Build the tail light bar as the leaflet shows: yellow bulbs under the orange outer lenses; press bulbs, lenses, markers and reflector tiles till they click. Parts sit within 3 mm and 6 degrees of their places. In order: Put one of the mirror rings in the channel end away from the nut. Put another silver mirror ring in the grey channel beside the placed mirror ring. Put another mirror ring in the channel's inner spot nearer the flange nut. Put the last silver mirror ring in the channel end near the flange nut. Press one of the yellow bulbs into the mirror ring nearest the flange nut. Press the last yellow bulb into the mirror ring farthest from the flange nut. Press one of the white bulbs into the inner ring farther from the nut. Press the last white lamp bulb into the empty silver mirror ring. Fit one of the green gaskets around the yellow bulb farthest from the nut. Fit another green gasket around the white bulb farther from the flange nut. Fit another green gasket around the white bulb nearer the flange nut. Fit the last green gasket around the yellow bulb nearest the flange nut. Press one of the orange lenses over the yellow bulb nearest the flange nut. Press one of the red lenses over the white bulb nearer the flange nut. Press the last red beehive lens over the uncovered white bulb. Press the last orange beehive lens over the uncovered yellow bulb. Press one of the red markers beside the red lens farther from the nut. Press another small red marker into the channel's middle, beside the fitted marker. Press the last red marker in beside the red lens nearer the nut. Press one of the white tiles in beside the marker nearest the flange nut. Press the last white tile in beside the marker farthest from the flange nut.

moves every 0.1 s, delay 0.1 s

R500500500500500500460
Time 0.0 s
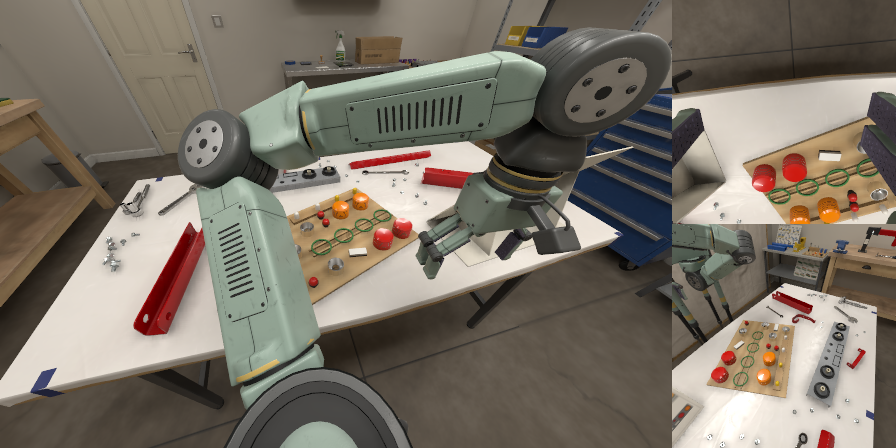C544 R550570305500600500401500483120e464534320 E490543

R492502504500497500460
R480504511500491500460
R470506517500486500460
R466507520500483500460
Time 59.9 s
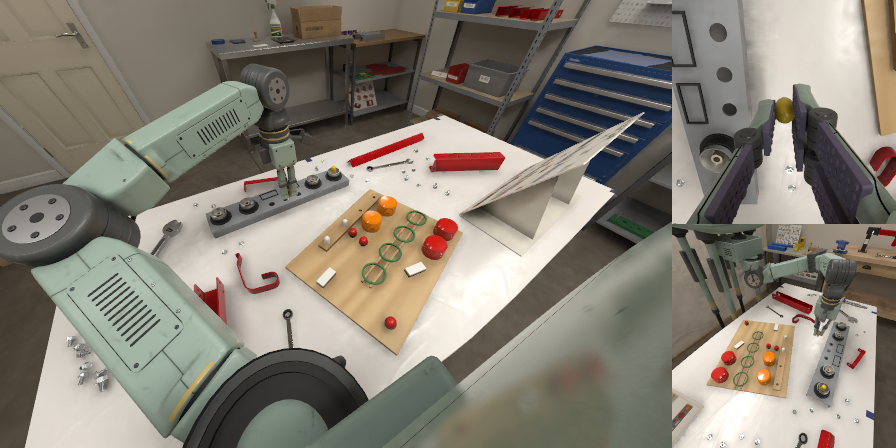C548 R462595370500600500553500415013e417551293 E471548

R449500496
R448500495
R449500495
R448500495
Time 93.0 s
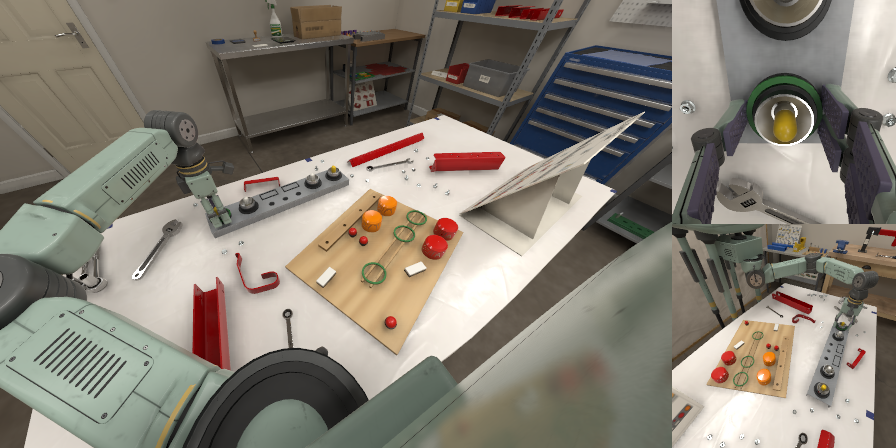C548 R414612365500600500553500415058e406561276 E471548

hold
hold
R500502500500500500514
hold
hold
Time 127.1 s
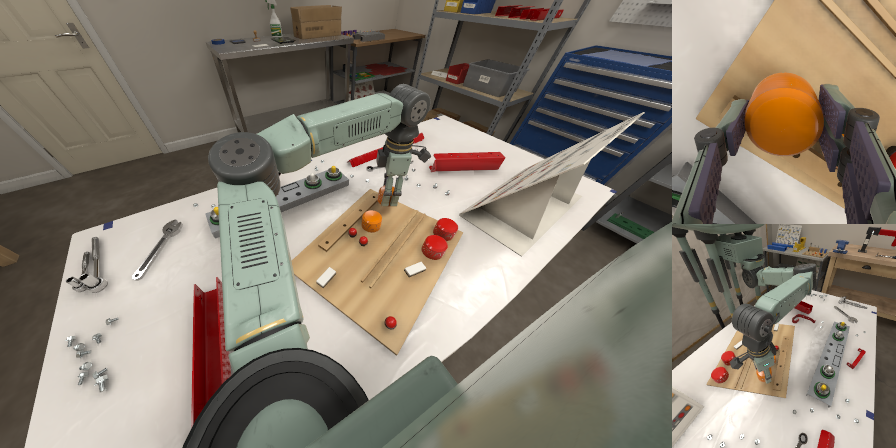C548 R537603380500600500502500400055e462552329 E471548

R468485530500487500500
R462495536500485500500
R460499537500484500500
R461501536501484501500
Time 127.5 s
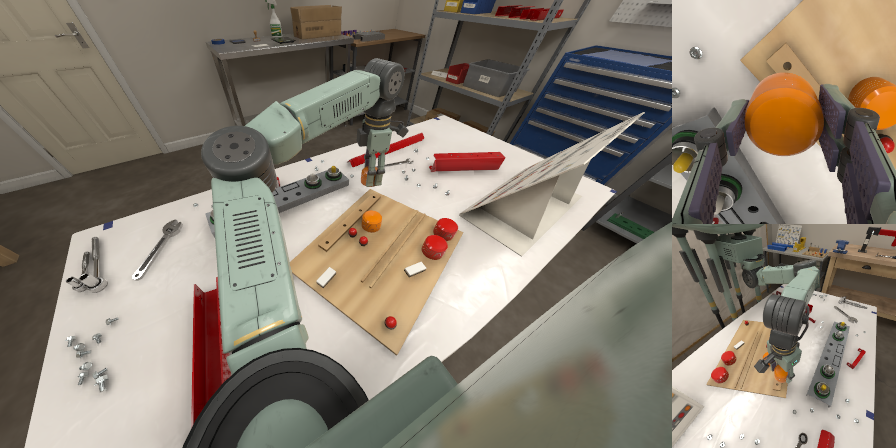C548 R523597393501600499522499403055e462549328 E471548

R461501537501484501500
R461501536501485501500
R462502536501486501500
R467506530501489501500
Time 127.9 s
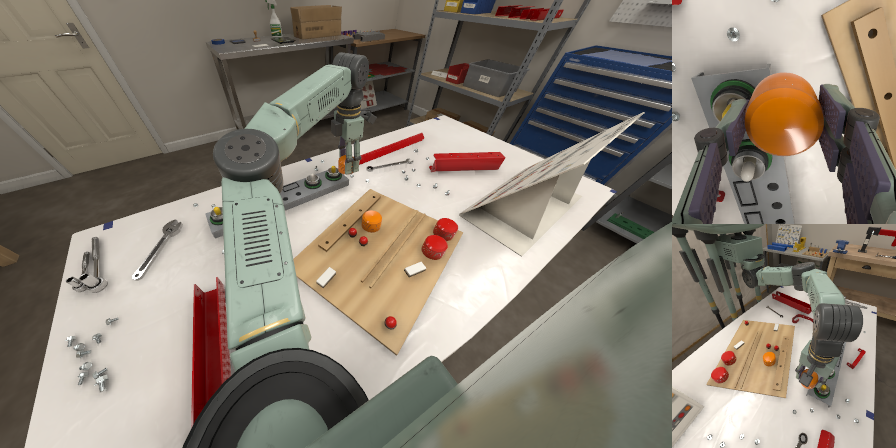C548 R505597409501600499544499410055e464551329 E471548

R474510524501492500500
R486516514501496501500
R496519505
R501513501
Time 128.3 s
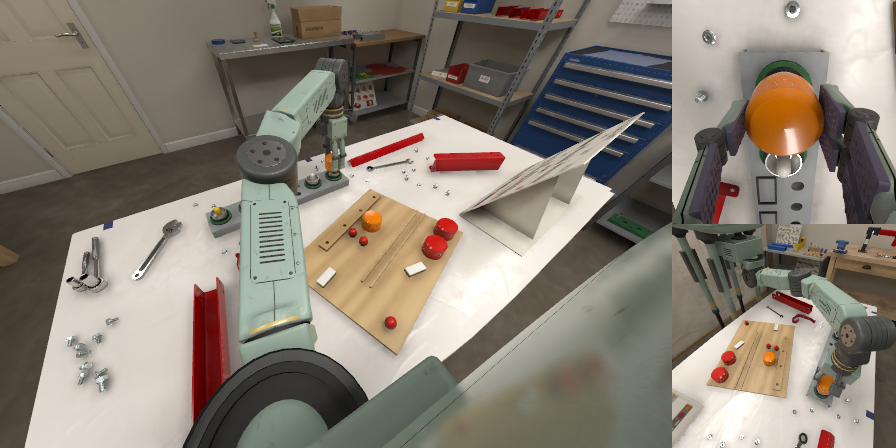C548 R496602417500600500553500415055e470555332 E471548

hold
hold
hold
R501503500
R501505500
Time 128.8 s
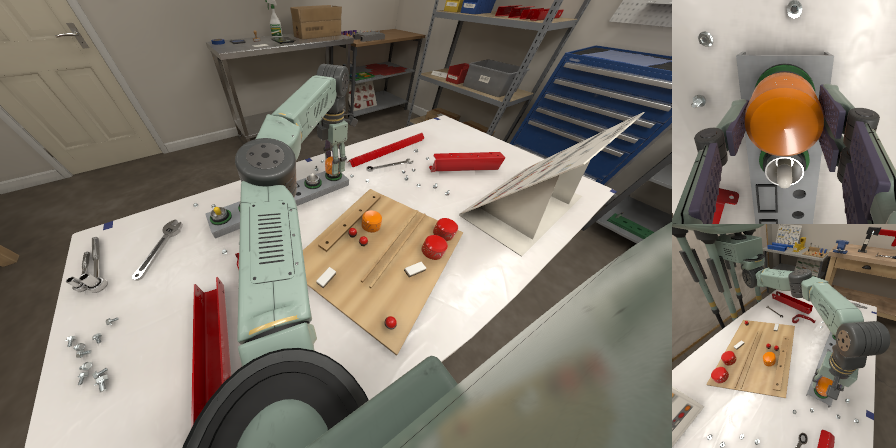C548 R496604417500600500553500415055e470556332 E471548

R500506500
R500505500
R500505500
R500505500
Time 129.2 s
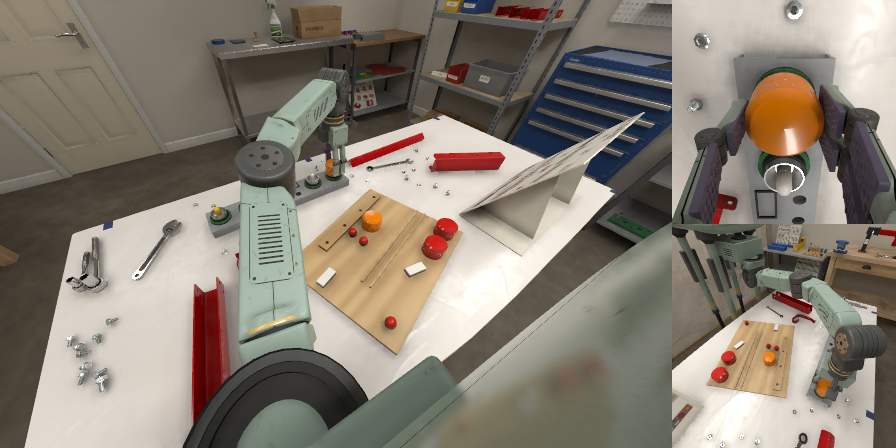C548 R496607417500600500553500415055e469557332 E471548

hold
hold
R499502500
R498501499
hold
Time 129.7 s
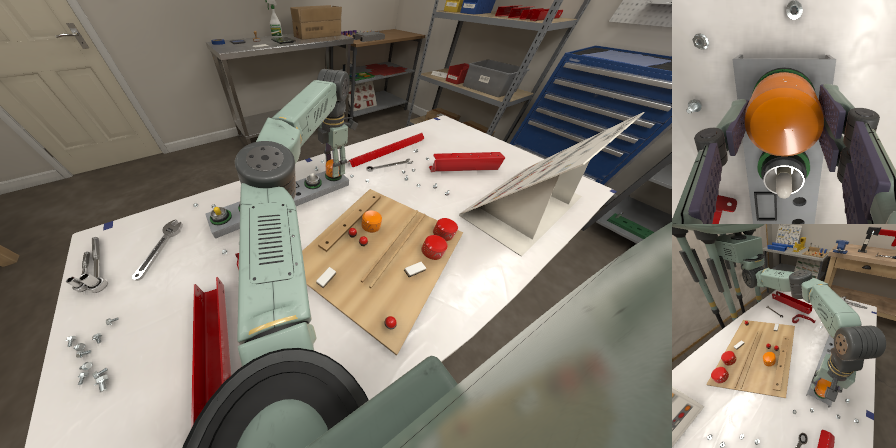C548 R496607417500600500553500415055e469558332 E471548

R500501499
R501500500
hold
R500500501
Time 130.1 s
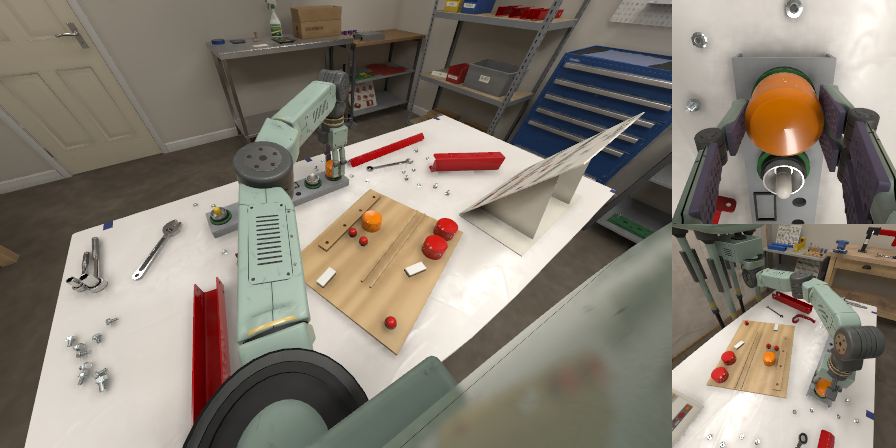C548 R496607417500600500553500415055e468558332 E471548

hold
R500501500
R500502500
hold
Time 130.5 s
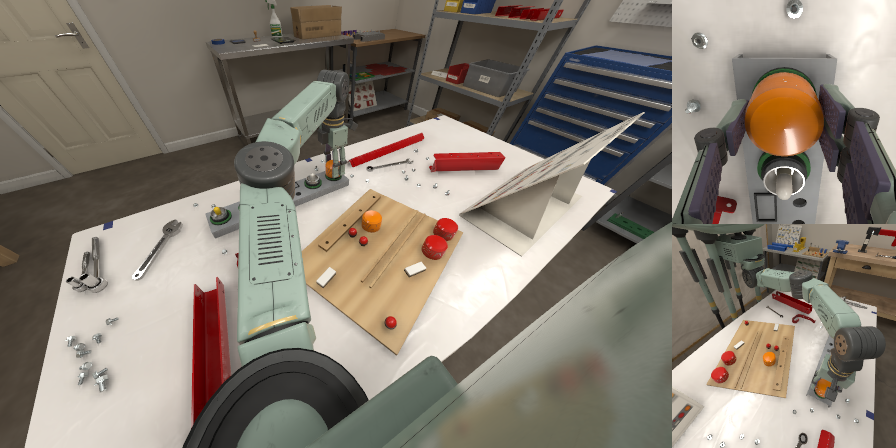C548 R496608417500600500553500415055e469558332 E471548

hold
hold
R500504500
R500509500
R500511500
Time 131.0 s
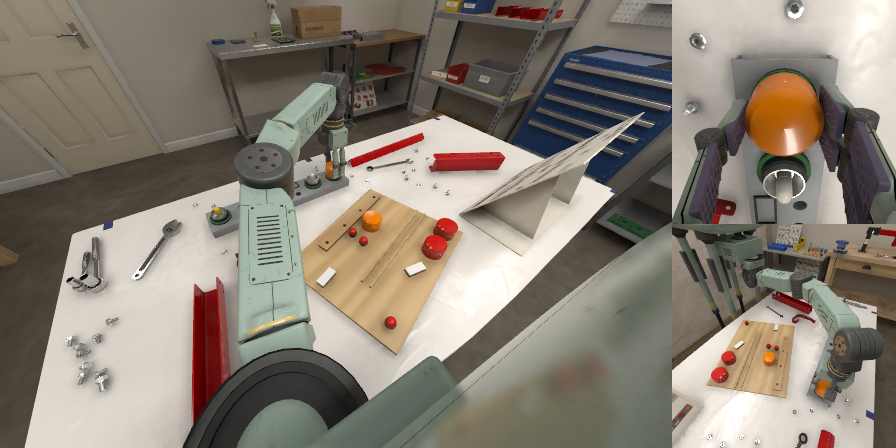C548 R496609417500600500553500415055e468558332 E471548

R500514500
hold
R500514500499500500500
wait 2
R500506500
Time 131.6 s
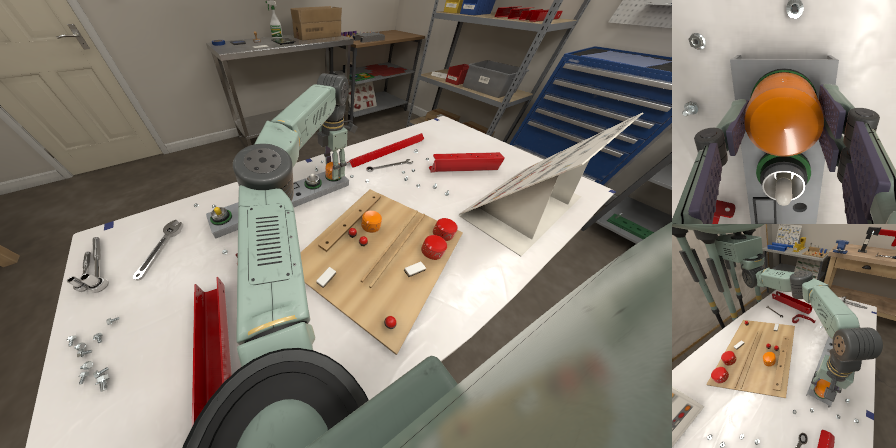C548 R496609418500600501553501415055e468559333 E471548

R500499500
R500497500
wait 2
R500499500
R500501500
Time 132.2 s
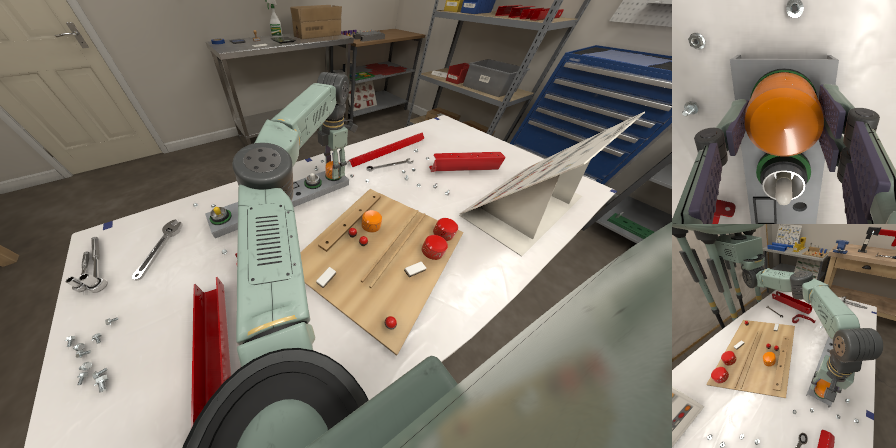C548 R496609417500600500553500415055e468558332 E471548

hold
hold
hold
R500501500500500500514
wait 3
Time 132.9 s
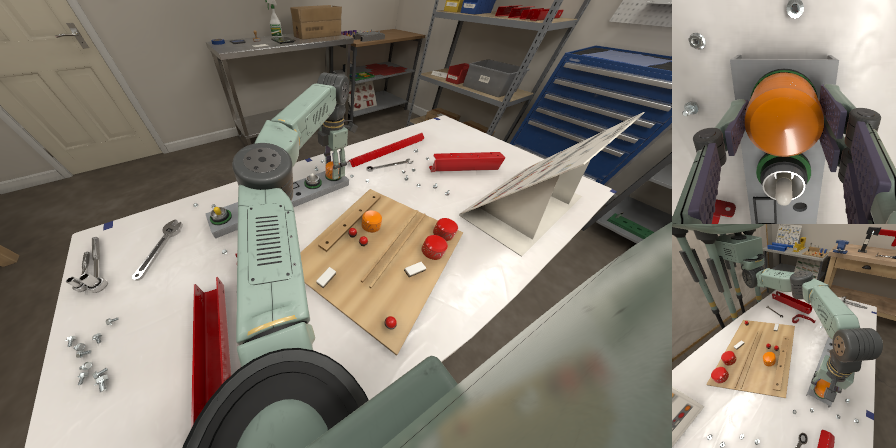C548 R496609417500600500553501415059e468558332 E471548

hold
hold
R500498500
R500489500
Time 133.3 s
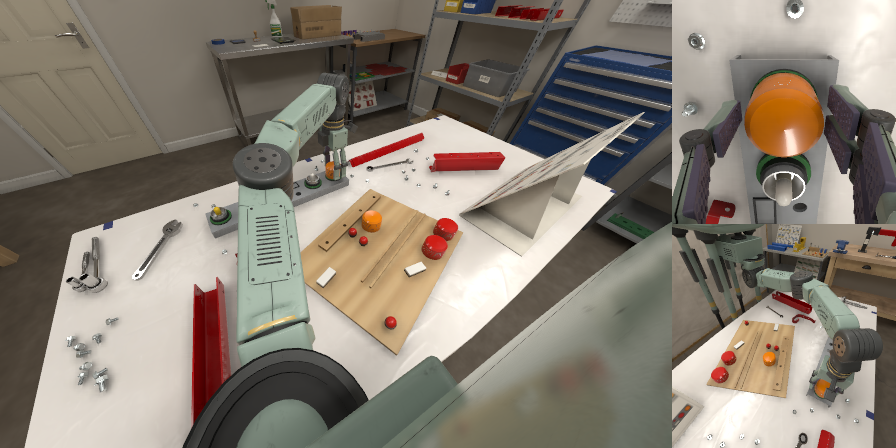C548 R496609417500600500553500415069e468558332 E471548

R503479499
R512476491500498500500
R523481481500495500500
R533489474500492500500
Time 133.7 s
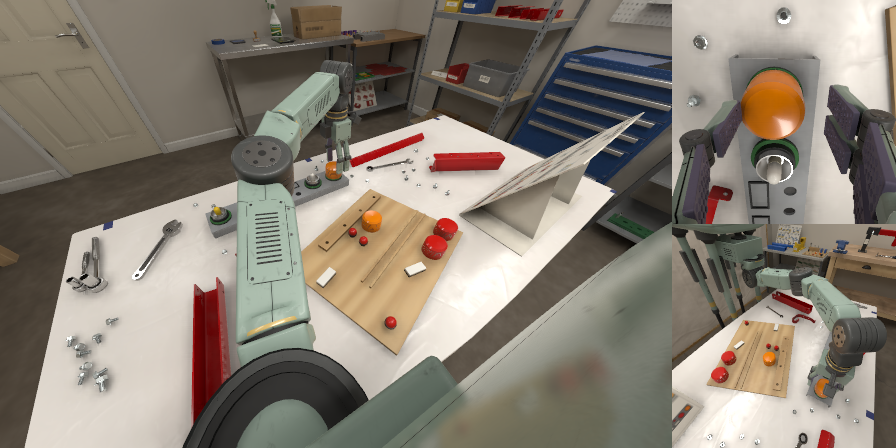C548 R500601415500600500555501416069e469555331 E471548

R539497469499489500500
R542500467499487500500
R541499468500487499500
R542500467500486499500
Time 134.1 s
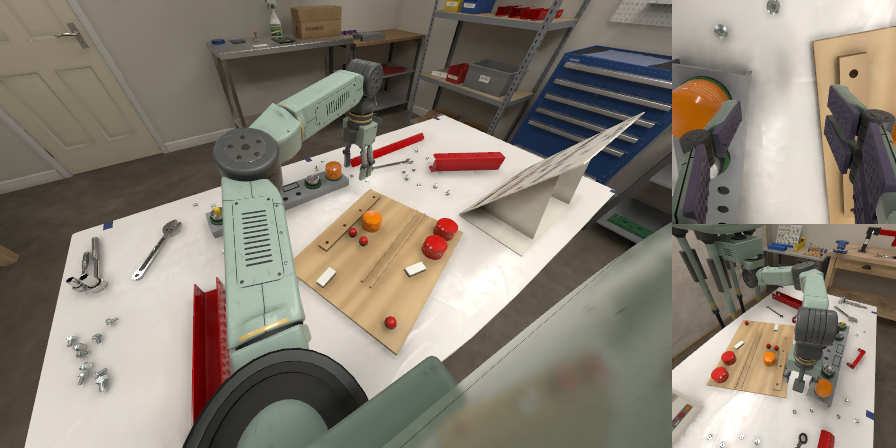C548 R517599401499600501568501427069e464551329 E471548

R541500467499485499500
R542500467499484500500
R541500468499485500500
R542500467499485499500
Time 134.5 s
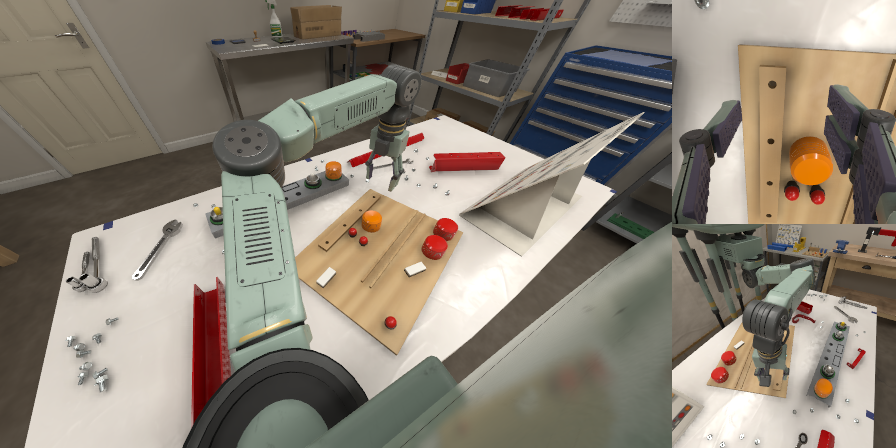C548 R535599387499600501583501444069e466548328 E471548

R542500467500484499500
R541500467500485500500
R541500468499486500500
R542500468499486500500
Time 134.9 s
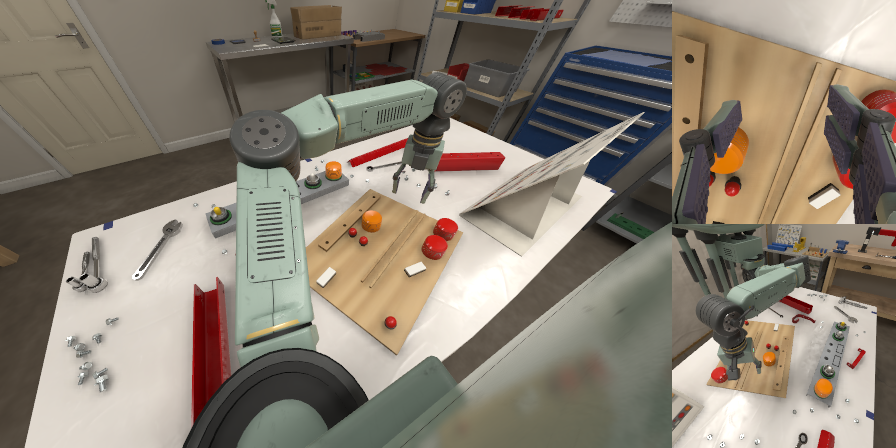C548 R553599373500600501593501465069e473544329 E471548

R540500468500487500500
R535500472500489500500e522502503
R531501476500491499500e520513507
R523505483500494499500e515513506
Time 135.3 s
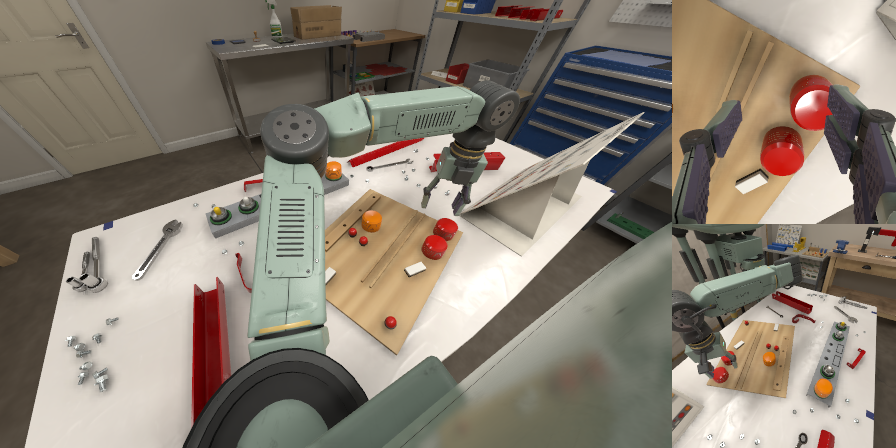C548 R570599360499600500598501483069e484543330 E471548

R516508487499496499500
R508505493499498500500
hold
hold
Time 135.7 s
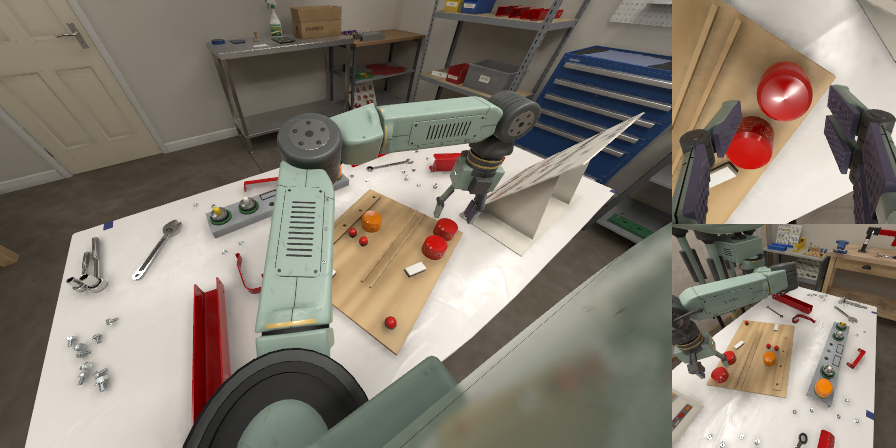C548 R576602355500600500599500488069e489546332 E471548

hold
hold
R500512500
R500523500
R500526499
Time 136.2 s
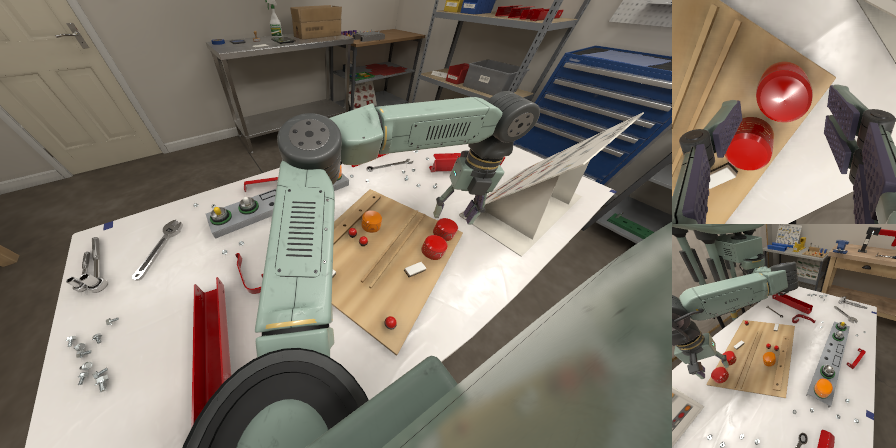C548 R576603355500600500599500488069e489547332 E471548

R500524499
R500519499
R500514500
R500507500
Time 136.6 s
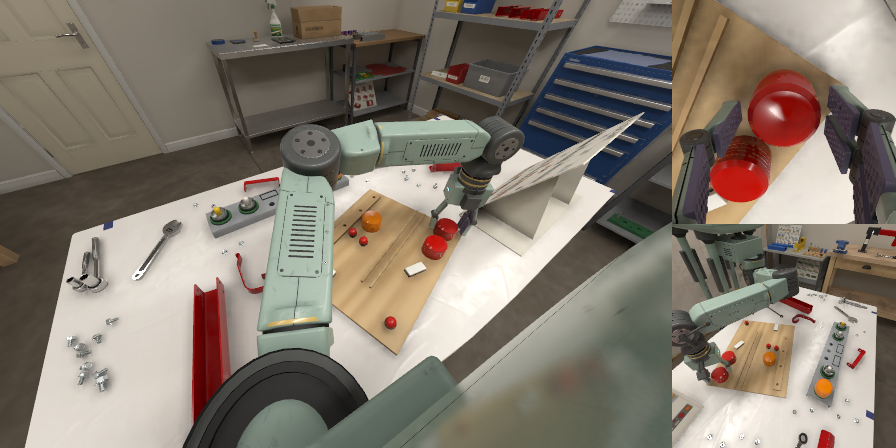C548 R576614354500600500599500488069e488552333 E471548

hold
hold
R500500500500500500460
R500500500500500500460
R500500500500500500460
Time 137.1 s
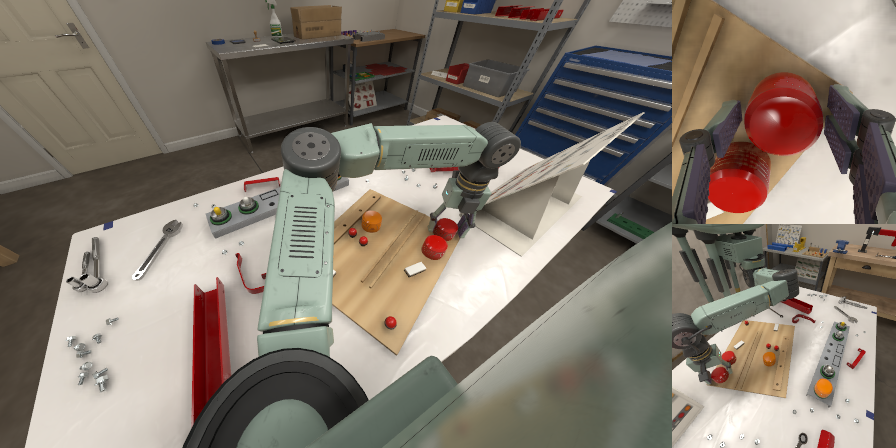C548 R576616354500600500599500488069e488552333 E471548

R500500500500500500460
R500500500500500500460
R500500500500500500490
R500500500500500500490
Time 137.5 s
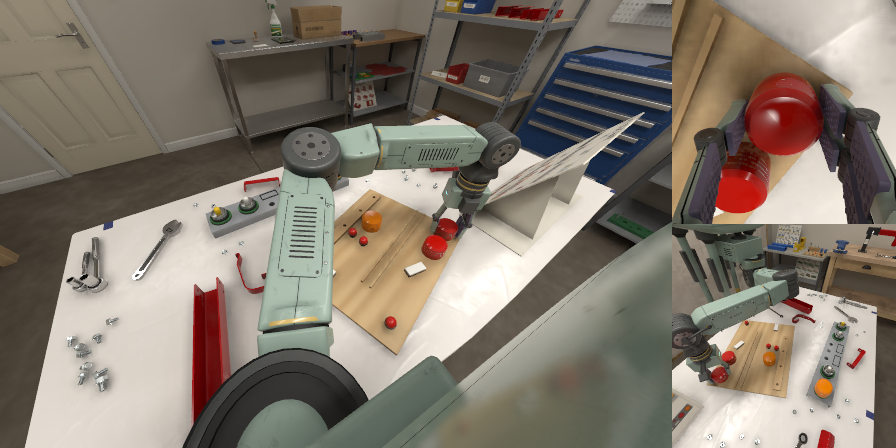C548 R576616354500600500599500488055e488552333 E471548

R500500500500500500490
R500498500
R500488500
R499477501
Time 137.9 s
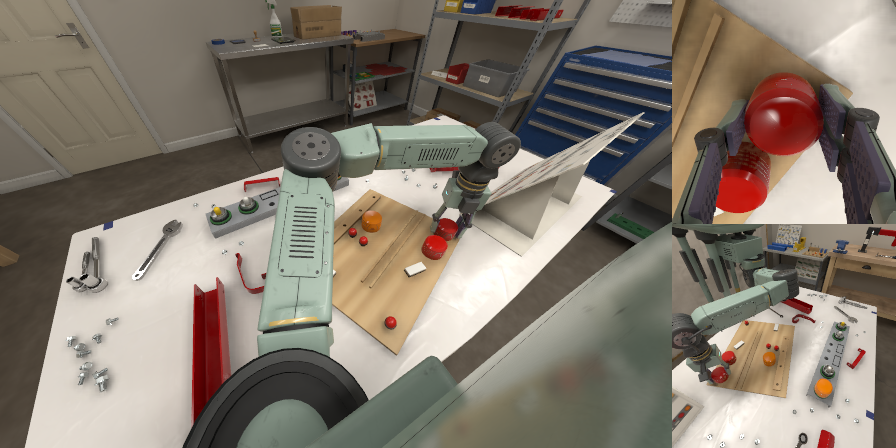C548 R576615354500600500599500488055e488552333 E471548

R494467504500502500500
R488462507500505500500
R475469513500507500500
R464483519500509500500
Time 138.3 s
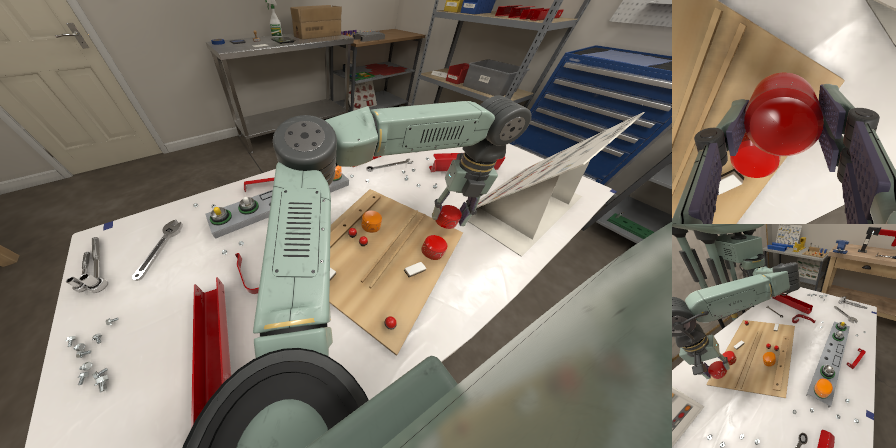C548 R573602356500600500599500484055e486546332 E471548

R458493523500511500500
R455498524500511500500
R455500524500511500500
R455500524500512501500
